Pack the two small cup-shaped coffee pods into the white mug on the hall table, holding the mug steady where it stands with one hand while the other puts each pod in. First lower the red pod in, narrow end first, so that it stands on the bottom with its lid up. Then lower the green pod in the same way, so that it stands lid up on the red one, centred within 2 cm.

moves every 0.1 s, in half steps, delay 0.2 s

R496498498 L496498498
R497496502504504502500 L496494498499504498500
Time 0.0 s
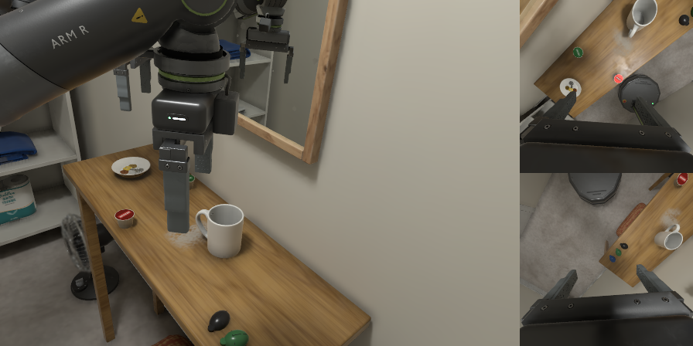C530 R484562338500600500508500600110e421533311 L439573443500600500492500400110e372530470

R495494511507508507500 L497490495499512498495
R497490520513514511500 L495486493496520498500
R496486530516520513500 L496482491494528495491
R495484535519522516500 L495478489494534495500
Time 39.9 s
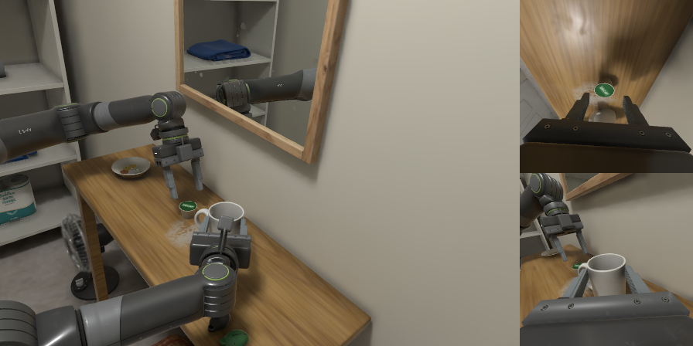C530 R492625410501514599600500499067e428608318 L466632443525592470577500563061e384604476

L499520488500520500500
L500520490500518500497
L502522489500510500500
L502522489500504500497
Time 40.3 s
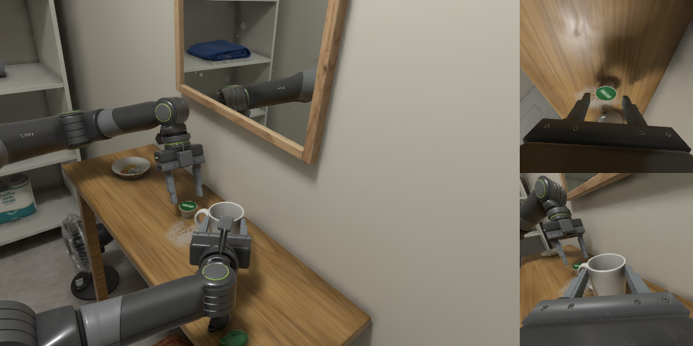C530 R492625410501514599600500499067e428608318 L466636442521592467585500553055e387609473

L500514493
hold
hold
L497496500500500500497
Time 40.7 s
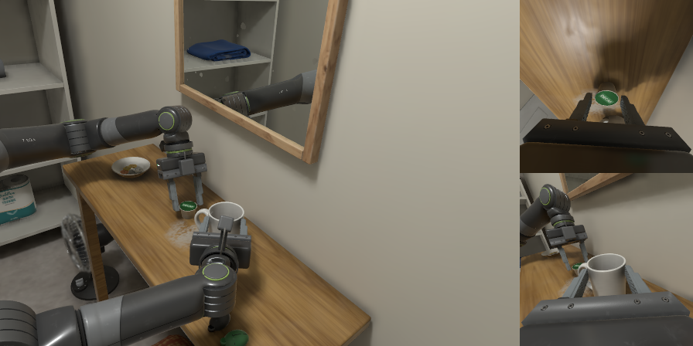C530 R492625410501514599600500499067e428608318 L467640440520592466586500551052e388613472

L497496500500500500496
L499498498502500499497
hold
L497498500500500500497
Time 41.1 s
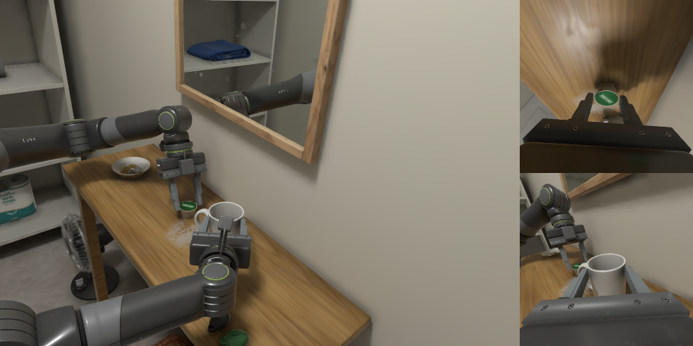C530 R492625410501514599600500499067e428608318 L467640440520592467586500551046e388613472

L497496500
L496498498500500500497
L498498497
hold
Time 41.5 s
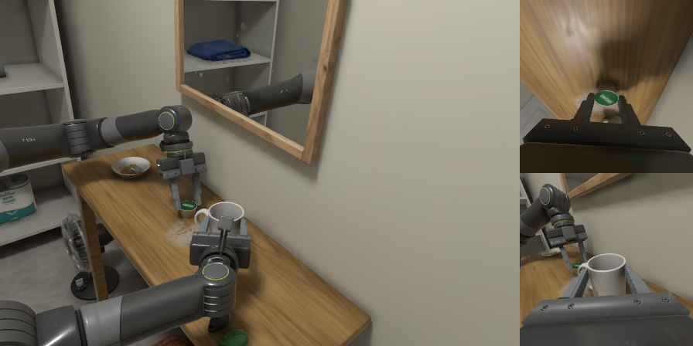C530 R492625410501514599600500499067e428608318 L467640440520592466586500551043e388613472

hold
hold
L500476497500498500500
L504450495499498498500
L515424490498496497500
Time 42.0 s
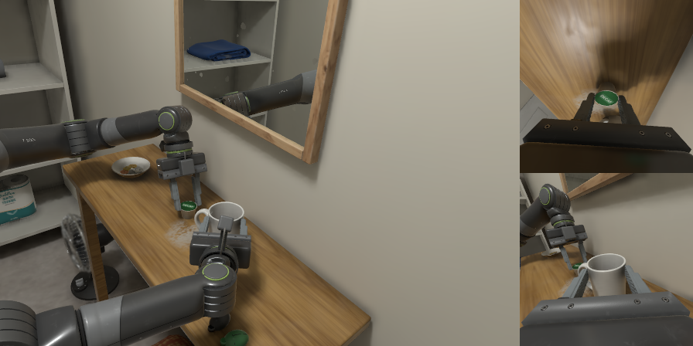C530 R492625410501514599600500499067e428608318 L467640440520592466586500551043e388613472

L527410483494494495500
L541410471491492494500
L550422457491492494500
L559448438495492496500
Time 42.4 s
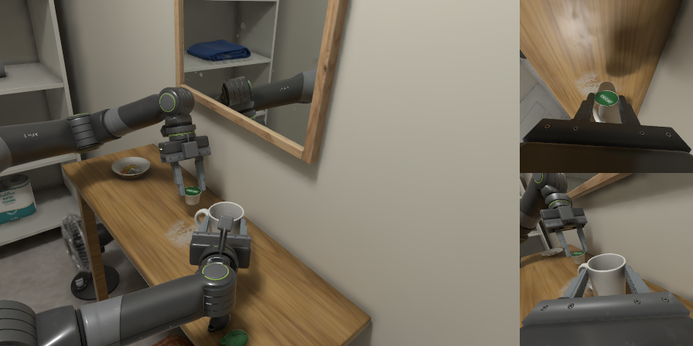C530 R492625410501514599600500499067e428608318 L471625438523591465584499554043e394608471

L562474424499494498500
L554490427499496498500
L542498438499496498500
L527500459
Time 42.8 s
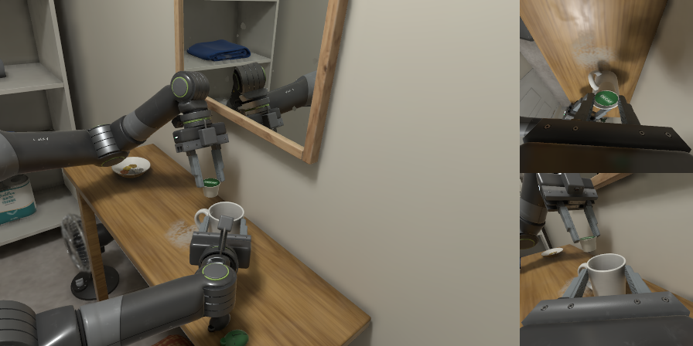C530 R492625410501514599600501499067e428608318 L485613424527588462581500559043e418613455

L514498475
L507498485
L503498490500498500500
hold
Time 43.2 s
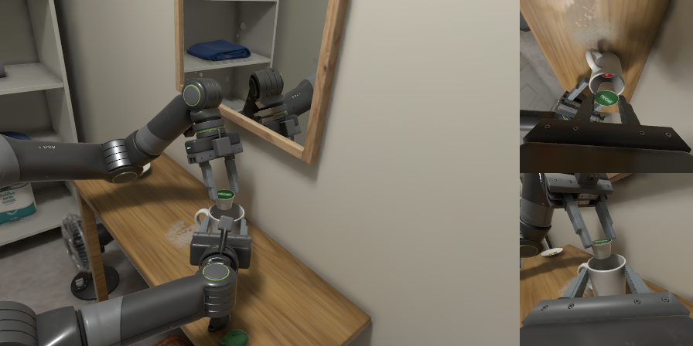C530 R492625410501514599600500499067e428608318 L491613416528588462580500560043e424615448

hold
hold
hold
hold
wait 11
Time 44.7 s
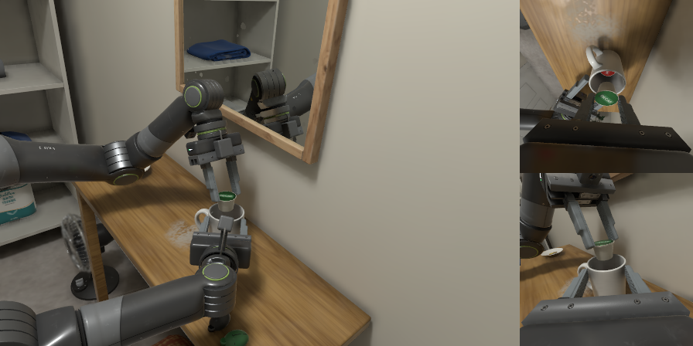C530 R492625410501513599600500499067e428608318 L491613415528588462580500561043e424615448

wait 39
L499514498503500500500
L499532498504502502500
L499536496504502502500
L500532497504500502500
L499526496
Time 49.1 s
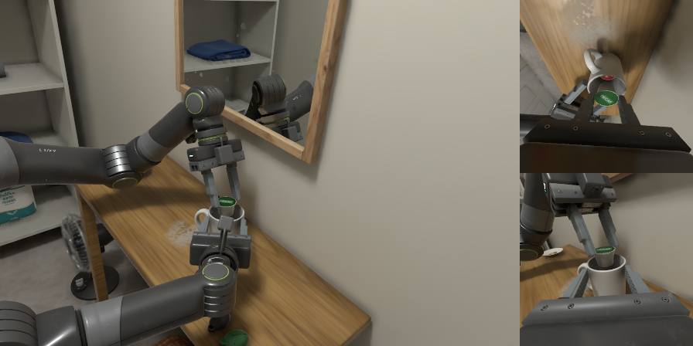C530 R492625410501513599600500499067e428608318 L492619415527589464580500560043e424618447

L499522496503500500500
L499518496503500500500
L499514496
L498508497501500502500
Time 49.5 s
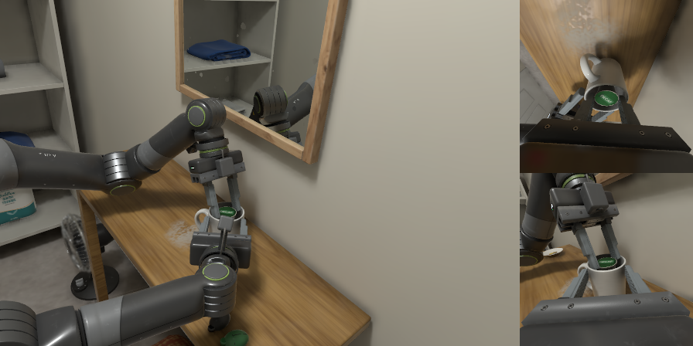C530 R492625410501513599600500499067e428608318 L492624414526590466580500560043e423621445

L498504497
L499500498
hold
hold
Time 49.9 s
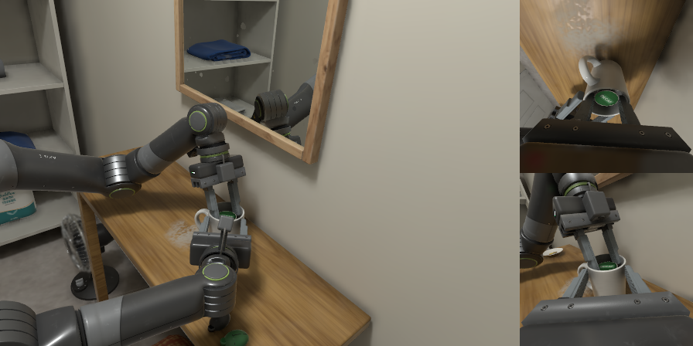C530 R492625410501513599600500499067e428608318 L492626414525591466580500560043e423623444

hold
L499498498500500500503
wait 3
R491496494500500500497
R491496494500500500496
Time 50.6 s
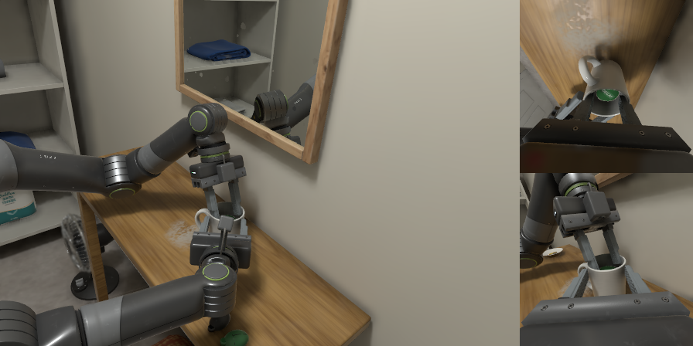C530 R492625410501514599600500498067e428608318 L493626414525591466580500560045e423623444

hold
hold
hold
hold
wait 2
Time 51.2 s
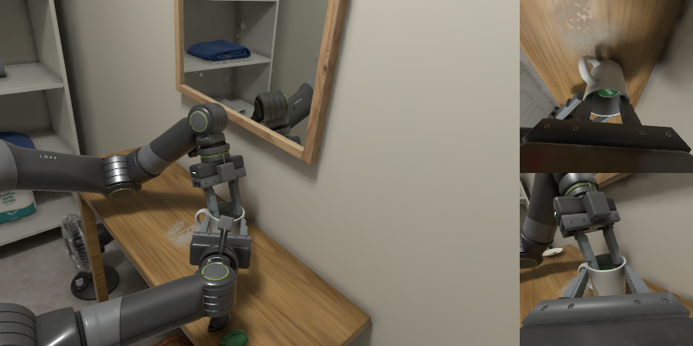C530 R492625410502514599600501498067e427609318 L493626414525591466580500560045e423623444

R492496496500500500509
L497490500
L494474502499500498500
L491454504495500496500
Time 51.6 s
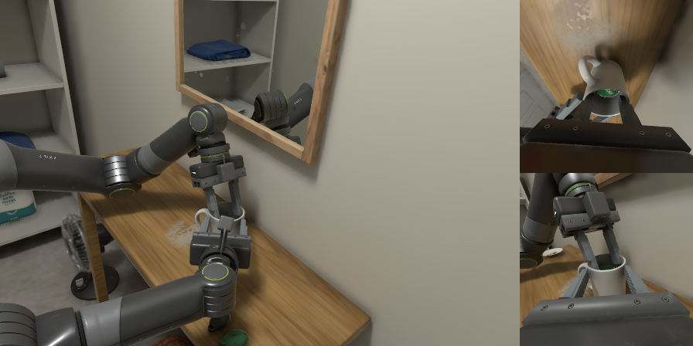C530 R492625410502514599600501498066e428608318 L493626414525591466580500560045e423622444

L487442506494500495500
L474438516494500495500
R491498494500500500497 L449438529495500496500
R490496497500500500504 L435446539496500498500
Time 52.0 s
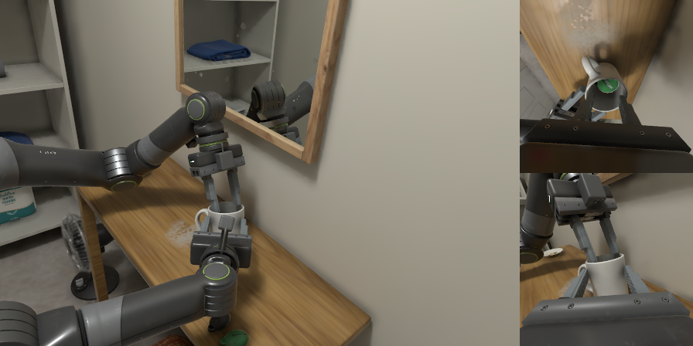C530 R492625409501514599600501499065e428608318 L491617416528589463580500560046e422616450

R490496497 L435454539
R489496495500500500508 L446466531499500498509
R493498493 L464478518
R494498495500500500505 L479488508500500500519
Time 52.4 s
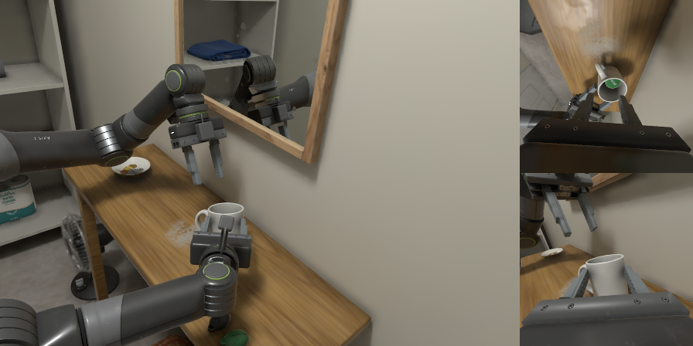C530 R492625410501514599600501499073e428608318 L478606424529588462580500560046e409606464

L488494504
R491494487502500499510 L492496503
R491490470
R491488450500500500506
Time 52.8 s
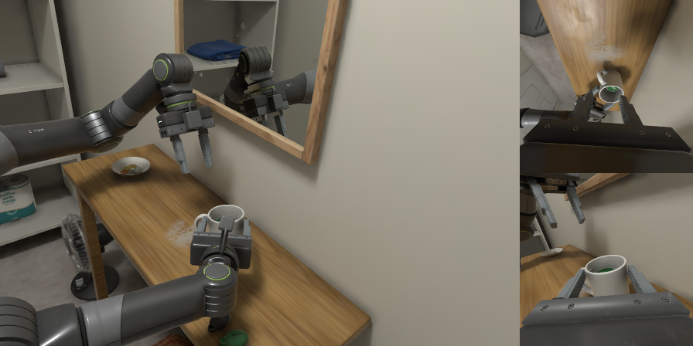C530 R492625409501514599600501499079e428606318 L474604427530587462580499560055e406603466

R493484431
R492484427500500500503
R494484436
R496486453
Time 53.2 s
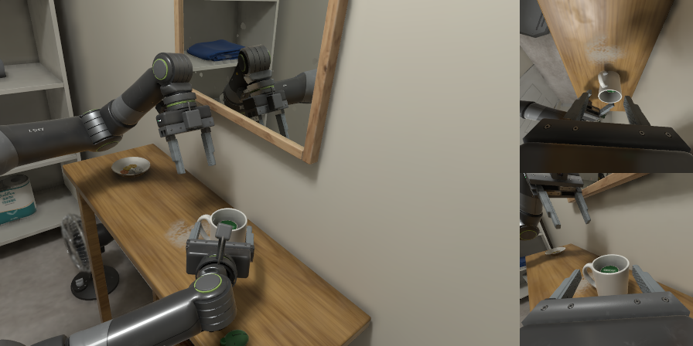C530 R491623398502514599600501498098e424626311 L474604427530587462580500560065e406603467

R498490470 L497498500
R496494481
R496496488
hold
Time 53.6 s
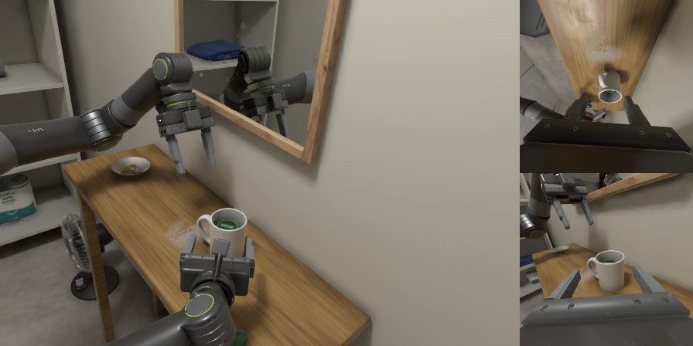C530 R491621389501514599600501498098e424629307 L474604427530587462580500560065e406603467

R498496497
hold
hold
R496498498
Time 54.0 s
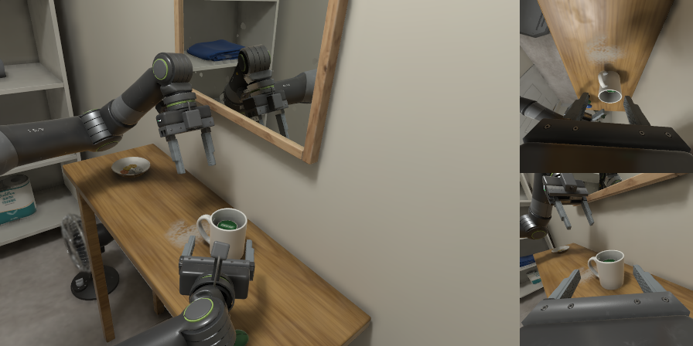C530 R491621388501514599600501499098e424630307 L474604427529587462580500560065e406603467

hold
hold
hold
hold
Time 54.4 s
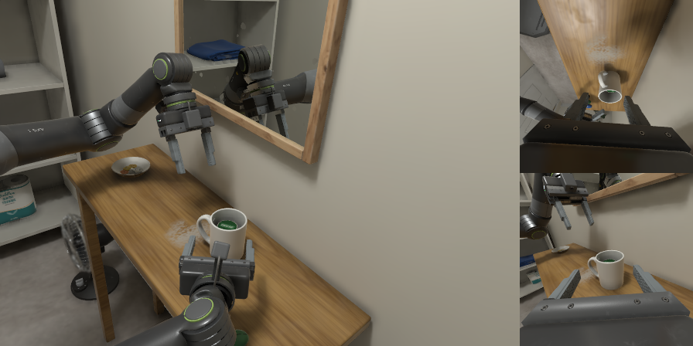C530 R491621388501514599600501499098e424630307 L474604427530587462580500560065e406603467

hold
hold
hold
hold
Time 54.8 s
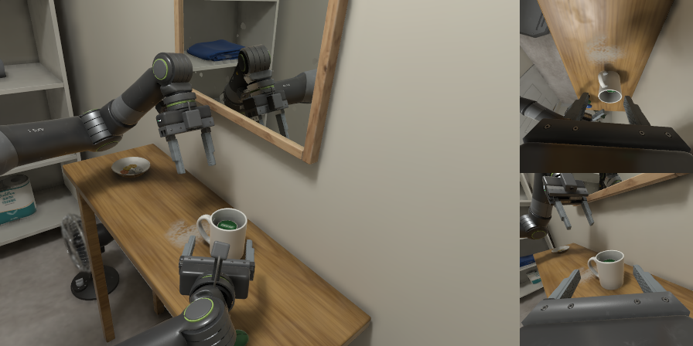C530 R491621388501514599600501499098e424630307 L474604427530587462580500560065e406603467

done
